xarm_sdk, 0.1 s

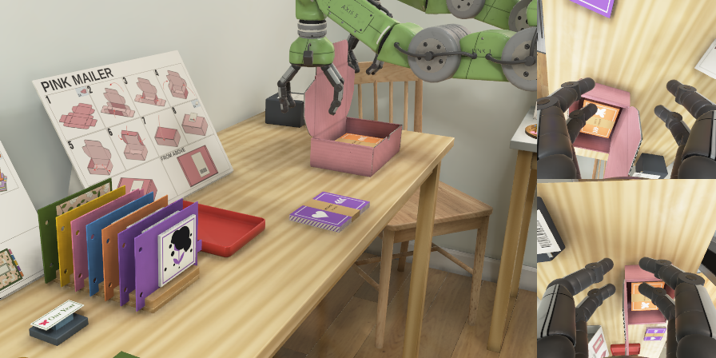R 597 -353 963, -2 16 -99, -100 0 2, 30, tips 19 -23 146, 18 23 147, -18 23 147, -18 -23 147. L 563 69 952, 0 -9 -100, 96 29 -3, 85, tips 18 55 147, 18 -46 147, -18 -46 147, -18 46 147. Base. Camera 25 1335 1278, 42 -84 -34, -89 -46 2
right.set_servo_cartesian([596.6, -353.1, 962.8, 178.6, 9.1, -90.4])
right.set_gripper_position(201)
right.move_thumb(18.6, -22.7, 146.4)
right.move_index(18.4, 23.0, 146.9)
right.move_middle(-18.4, 23.0, 146.9)
right.move_ring(-18.4, -22.8, 146.8)
left.set_servo_cartesian([563.1, 68.7, 952.5, -178.5, 5.0, 106.7])
left.set_gripper_position(574)
left.move_thumb(18.4, 55.4, 146.7)
left.move_index(18.4, -45.8, 146.6)
left.move_middle(-18.4, -46.4, 146.9)
left.move_ring(-18.4, 45.7, 146.7)
base.move(0.0, 0.0, 0.0)

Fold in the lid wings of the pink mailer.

right.set_servo_cartesian([597.5, -353.4, 962.2, 178.5, 9.1, -90.4])
right.set_gripper_position(202)
right.move_thumb(18.6, -23.2, 146.6)
right.move_index(18.4, 23.2, 147.1)
right.move_middle(-18.4, 23.1, 147.1)
right.move_ring(-18.4, -22.8, 147.0)
left.set_servo_cartesian([597.3, 74.1, 961.4, -178.9, 9.2, 91.7])
left.set_gripper_position(453)
left.move_thumb(18.4, 46.4, 146.7)
left.move_index(18.4, -33.8, 146.6)
left.move_middle(-18.4, -35.4, 146.9)
left.move_ring(-18.4, 33.7, 146.7)
base.move(-0.1, -0.2, 0.0)
